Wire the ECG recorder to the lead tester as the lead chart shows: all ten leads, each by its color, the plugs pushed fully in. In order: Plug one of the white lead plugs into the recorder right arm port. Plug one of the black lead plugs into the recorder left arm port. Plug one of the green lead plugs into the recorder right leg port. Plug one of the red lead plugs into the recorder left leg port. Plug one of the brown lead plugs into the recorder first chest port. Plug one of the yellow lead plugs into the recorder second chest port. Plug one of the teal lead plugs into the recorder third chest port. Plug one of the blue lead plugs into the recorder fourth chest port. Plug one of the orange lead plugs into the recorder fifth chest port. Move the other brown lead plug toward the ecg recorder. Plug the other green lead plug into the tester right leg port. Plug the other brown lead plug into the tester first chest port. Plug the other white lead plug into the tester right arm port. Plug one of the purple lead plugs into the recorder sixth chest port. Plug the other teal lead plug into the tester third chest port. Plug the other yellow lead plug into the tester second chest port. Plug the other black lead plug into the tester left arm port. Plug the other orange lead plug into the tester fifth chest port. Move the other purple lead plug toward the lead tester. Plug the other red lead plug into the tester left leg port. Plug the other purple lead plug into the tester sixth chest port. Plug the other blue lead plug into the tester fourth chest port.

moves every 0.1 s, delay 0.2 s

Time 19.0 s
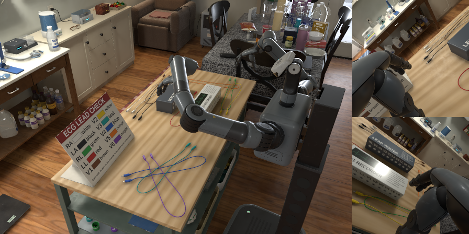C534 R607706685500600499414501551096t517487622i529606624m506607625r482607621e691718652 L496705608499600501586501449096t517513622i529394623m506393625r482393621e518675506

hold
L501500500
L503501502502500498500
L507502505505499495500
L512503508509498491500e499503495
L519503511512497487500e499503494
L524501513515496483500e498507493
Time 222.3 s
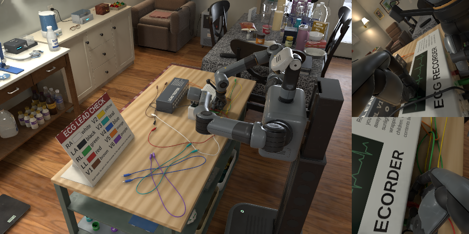C534 R561770665456585472561551560001t512534606i525558609m506545563r486543556e644679673 L532752661503595531494531405000t515456622i524449625m506448626r487452621e534701535

R503485502t504496500i500503500m500499507r500499505 L487465470499495500500t503495499
R505471507501499500500t503501500m500500506r500499505 L481461460499492500500t503493498i500505498m500503498
R507457507502496498500r500499504e517481487 L476464453498490500500t503493498
R507447508503494497500r500499503e519482485 L474468450498489500500t503492497i499507497e490481451
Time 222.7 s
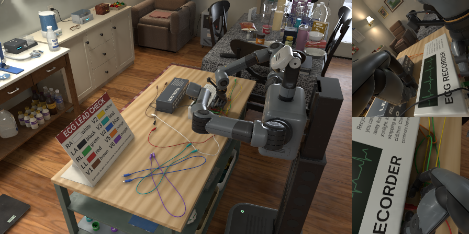C534 R562766667456586472561551560013t516525608i526566609m506543571r487541562e645676673 L528739652501595531499531405000t515456622i524449625m506448625r487449621e530694527

R512451520503493496500m500500501r500499502e520482485 L473472447498488500500t502495498i500506497e494481450
R517461536504492496500m500500501e519483485 L472474446497487499500t502501500i500502499m500502499e498482450
R521475548504491496500 L471479445497487499500e502486452
R523486555504490496500 L470481445497487499500t501501500e506487452
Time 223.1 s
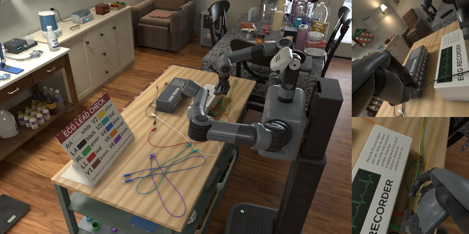C534 R567746674462589473557545568011t517527608i526566609m506544574r487540566e653668667 L516725630495596529516530406000t515456622i524448625m506448625r487448621e525686505

R524492557505490496500 L469482445497486499500t501500500i500502499e510485454
R524495557506490496500 L469484444497486499500e513486457
R525497557507490496500 L469484443497486499500t501500500e515489459
R525498556507489497500 L470484444497486499500e517490462
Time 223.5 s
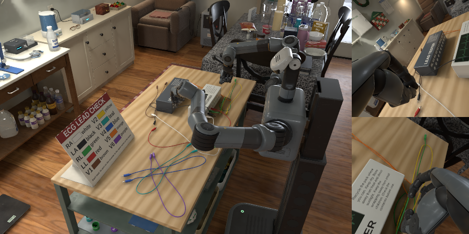C534 R575740694470592473550539577011t517527608i526566609m506544575r487540567e659663662 L505717609491596525533527409000t515457622i524448625m506448625r487448621e528680484

R524500556507489497500 L470484444497487499500e519489465
R524501557507489497500 L469484444498488499500i500501500e521490467
R524503556508490497500 L469484444498489499500
R523504552507490498500 L471485447498490498500
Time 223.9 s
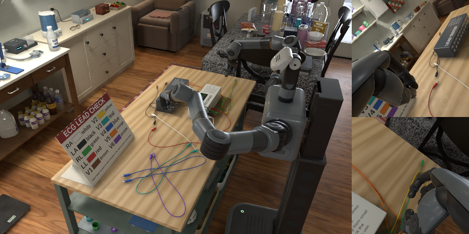C534 R588739723480596478536528589011t517527608i526566609m506544575r487540567e660663662 L490709581487597520553523419000t515458622i524448625m506448625r487448621e536676467

R519504544506492498500 L476488454498492499500m500502499
R514504535505494499500 L482491464499494500500
R508504520504496500500 L489495480
hold
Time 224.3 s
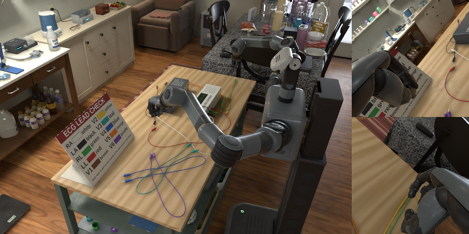C534 R597740744486598485525519595011t517527608i526566609m506544575r487540567e657666664 L479704559486598516564521426000t515458622i524448625m506448625r487448621e544673455

L500501499499500499500
hold
hold
hold
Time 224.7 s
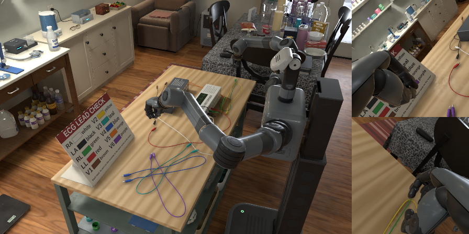C534 R598741747486598487522516596011t517527608i526566609m506544575r487540567e657667665 L477703556487598515565520427000t515458622i524448625m506448625r487448621e546673453

B500500504
B500500510
B500500518
L499500500 B500500526
R498499499 L499500499i500502499 B500500533
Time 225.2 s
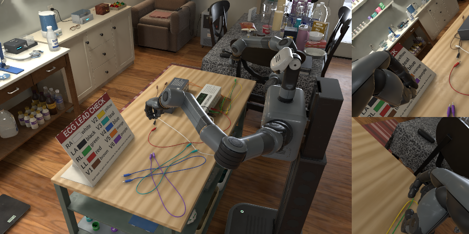C534 R595741747486598487521516596011t517527608i526566609m506544575r487540567e656667665 L477703553487598515567520428000t515458622i524448625m506448625r487448621e547673452

B500500539
B500500545
L501500499 B500500550
B500500556
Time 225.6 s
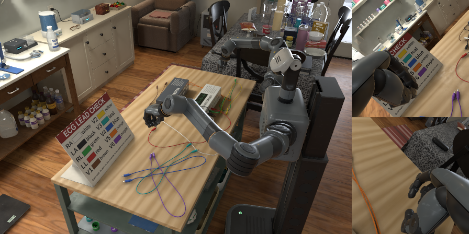C534 R574741741488598485511516598011t517527608i526566609m506544575r487540567e644667667 L477703537485598514574520435000t515458622i524448625m506448625r487448621e556673445

R499500499 L500500499 B500500561
B500500566
L500500499 B500500571
B500500574
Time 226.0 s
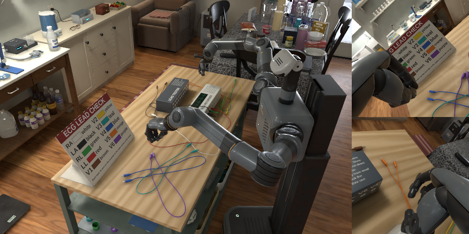C534 R545741730490598484496516599011t517527608i526566609m506544575r487540567e624667667 L480703513483598511582520447000t515458622i524448625m506448625r487448621e574673433

B500500578
L501500499i500501500 B500500580
B500500583
R500499499 B500500584
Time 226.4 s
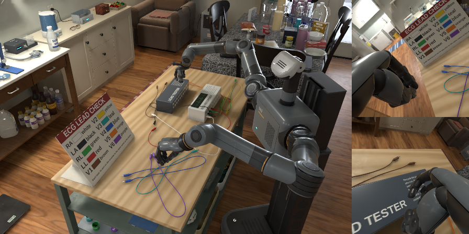C534 R502741702494598482472516595011t517527608i526566609m506544575r487540567e597667661 L493703475481598507593520469000t515458622i524448625m506448625r487448621e600673422

B500500585
R500500500 B500500585
R500500500 B500500584
B500500583
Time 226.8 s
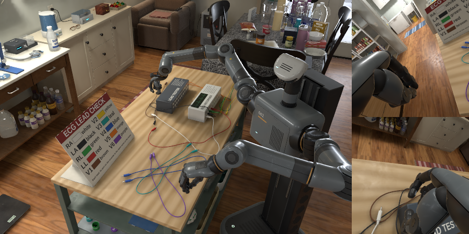C534 R471741668499598481451516586011t517527608i526566609m506544575r487540567e570667648 L512703446480598502597520491000t515458622i524448625m506448625r487448621e632673417

B500500582
Li500502499 B500500579
B500500576
B500500572
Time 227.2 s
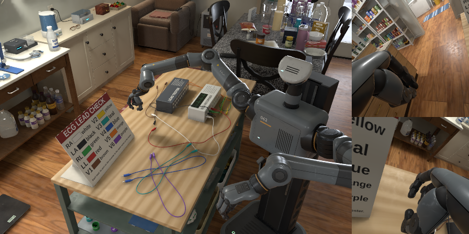C534 R445741623504598481432516571011t517527608i526566609m506544575r487540567e546667629 L541703418480598497597520515000t515458622i524448625m506448625r487448621e664673421

R500500501 B500500568
B500500563
B500500559
R500500501 B500500554
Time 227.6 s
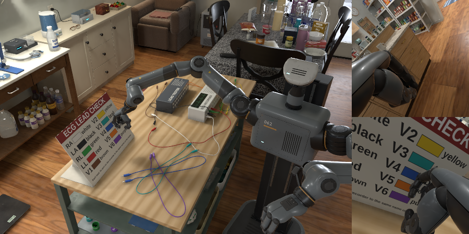C534 R432741575508598483416516552011t517527608i526566609m506544575r487540567e530667607 L575703399481598493590520538000t515458622i524448625m506448625r487448621e691673430

L499499500 B500500547
B500500540
R500500502 L499500501 B500500534
B500500528
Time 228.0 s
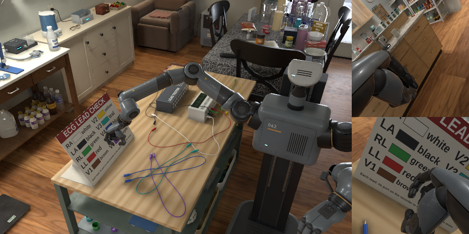C534 R430741543511598484409516539011t517527608i526566609m506544575r487540567e521667589 L598703392483598490583520552000t515458622i524448625m506448625r487448621e709673441

B500500521
B500500513
R500500502 L499500500 B500500506
B497500501
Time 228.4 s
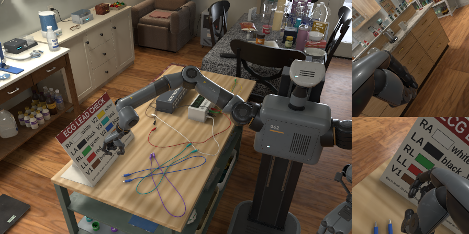C534 R431741527512598485406516531011t517527608i526566609m506544575r487540567e518667579 L610703389483598488579520558000t515458622i524448625m506448625r487448621e718673448

L499499501 B491500500
B483500499
B475500499
B466500499
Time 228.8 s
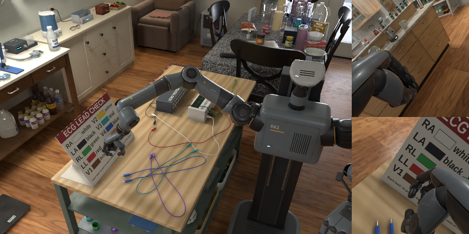C534 R431741528512598485406516531011t517527608i526566609m506544575r487540567e518667579 L612703391484598489578520559000t515458622i524448625m506448625r487448621e719673450

B459500500
B453500500
Li500501500 B447500500
B441500500
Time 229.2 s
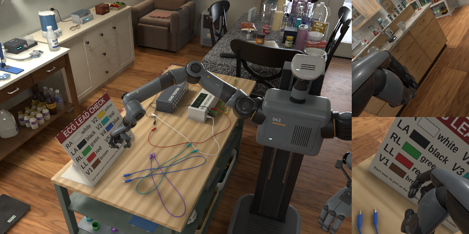C534 R437741543512598485406516531011t517527608i526566609m506544575r487540567e523667592 L617703406484598488578520559000t515458622i524448625m506448625r487448621e724673463

B437500500
B434500499
B431500499
L500500500 B430500500
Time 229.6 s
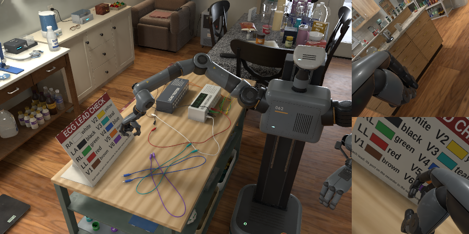C534 R447741568512598485406516531011t517527608i526566609m506544575r487540567e533667615 L627703430484598488578520559000t515458622i524448625m506448625r487448621e734673486

Li500502499 B430500500
B430500500
B431500499
B433500500
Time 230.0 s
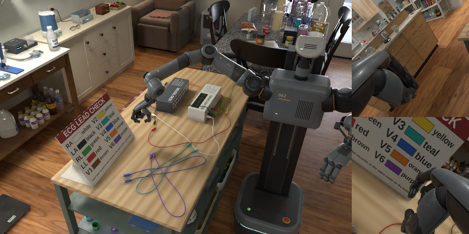C534 R458741597512598485406516531011t517527608i526566609m506544575r487540567e544667644 L638703459484598488579520559000t515458622i524448625m506448625r487448621e745673514

B438500500
B442500500
B448500499
B454500500
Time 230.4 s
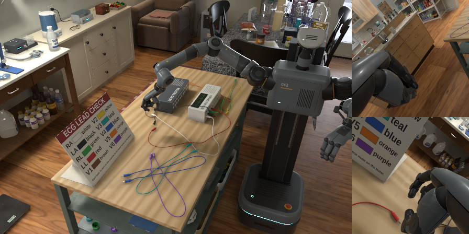C534 R469741623512598485406516531011t517527608i526566609m506544575r487540567e555667671 L649702486483598488579520558000t515458622i524448625m506448625r487448621e756673541

B460500500
B467500500
B475500500
B484500500
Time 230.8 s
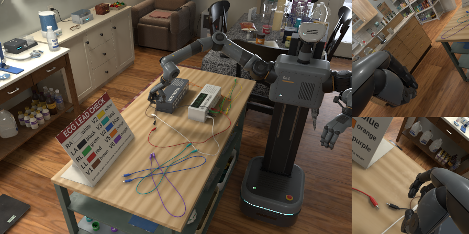C534 R476741642512598485406516531011t517527608i526566609m506544575r487540567e563667690 L656703504483598488579520558000t515458622i524448625m506448625r487448621e763673560

L499502498500500500500 B491500500
B498500496
B500500485
B501500470
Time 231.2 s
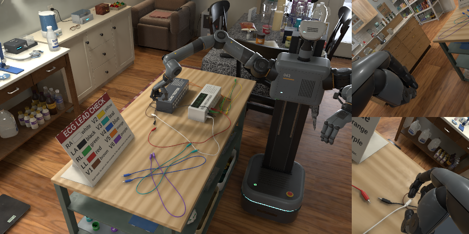C534 R479741647512598485406516531011t517527608i526566609m506544575r487540567e566667698 L658703509483598488579521558000t515458622i524448625m506448625r487448621e766673568

R499500502 L499499501 B500500455
R499500504 L498498502 B500500444
L498499502 B500500436
R500500501500501500500 B500500430
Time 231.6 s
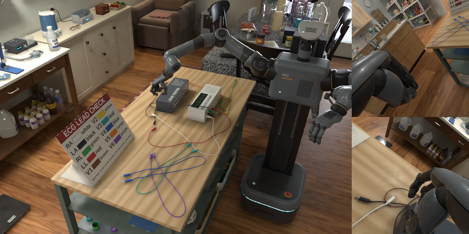C534 R478741667510598484410516540011t517527608i526566609m506544575r487540567e569667706 L643703512482598490584520550000t515458622i524448625m506448625r487448621e759673562

B500500426
L500500500 B500500427
R501500501 B500500430
B500500436
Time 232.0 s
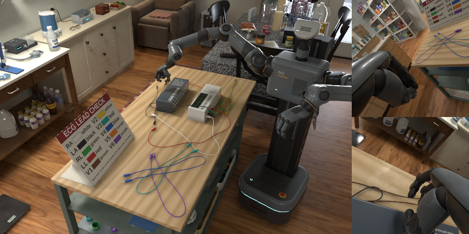C534 R483741711506598482421516559011t517527608i526566609m506544575r487540567e580667729 L611703524481598494593520531000t515458622i524448625m506448625r487448621e736673548

B500500446
R500499498 B500500457
B500500471
L501500498 B500500486
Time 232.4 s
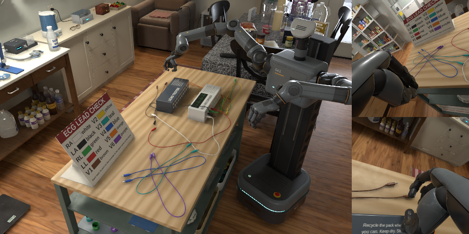C534 R495741747503598481433516573011t517527608i526566609m506544575r487540567e594667748 L587703540480598497597520514000t515458622i524448625m506448625r487448621e712673540

R499500497500499500500 L502500498
hold
R500499499
hold
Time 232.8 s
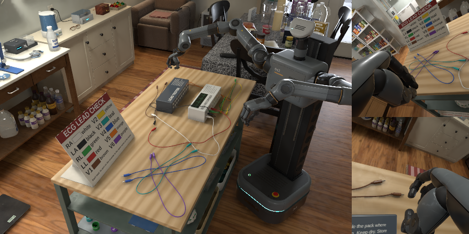C534 R498741754502598481435516575011t517527608i526566609m506544575r487540567e599667753 L582703543480598498597520510000t515458622i524448625m506448625r487448621e705673539

hold
R490503512501497501500
R481507523503495502500
R476518530504493503500
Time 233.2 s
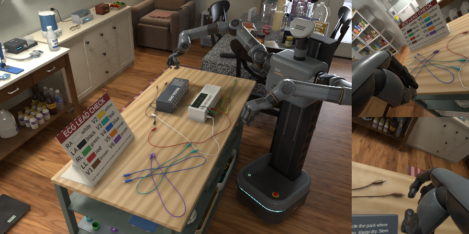C534 R497741754502598481435516574011t517527608i526566609m506544575r487540567e599667752 L582703543480598498597520510000t515458622i524448625m506448625r487448621e705673539

R475531530504492504500
R482546518504492504500
R492555503504492504500
R497551495503494504500
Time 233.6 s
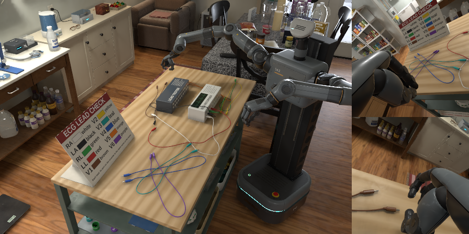C534 R487751766500599486427509567011t517527608i526566609m506544575r487540567e591674751 L582703543480598498597521510000t515458622i524448625m506448625r487448621e706673539

R498540494502496503500
R499523496
hold
hold
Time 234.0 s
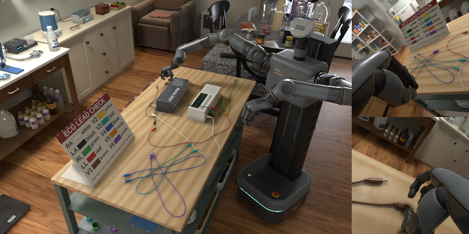C534 R485771764497599490421504561011t517527608i526566609m506544575r487540567e586682749 L582703543480598498597520510000t515458622i524448625m506448625r487448621e705673539

R501500500
hold
R499502502
R498503503500501500500
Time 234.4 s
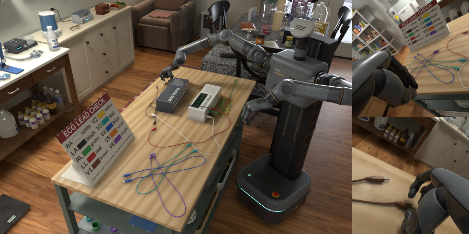C534 R485771764497599490421503561011t517527608i526566609m506544575r487540567e585683749 L582703543480598498597520510000t515458622i524448625m506448625r487448621e705673539

R499504503500502500500
R499504504
R499504503501501500500
R500505501
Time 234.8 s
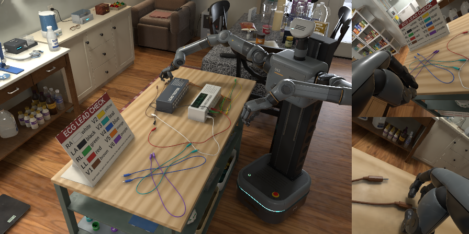C534 R484773766497599490422504563011t517527608i526566609m506544575r487540567e584684749 L582703543480598498597520510000t515458622i524448625m506448625r487448621e705673539

R500506499
R500506500
R500505500
R500505500
